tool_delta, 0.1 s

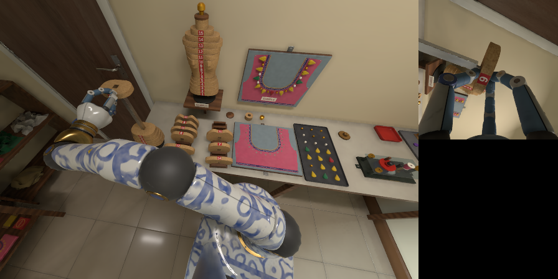R -353 336 409, 10 1 99, 12 -99 0, 11, tips 0 -24 147, 8 5 145, -3 6 141. Base. Camera 744, 0 84 53, 100 0 0

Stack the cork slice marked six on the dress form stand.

R497483500500500500489t499530483i492482491m507479488 B500500500
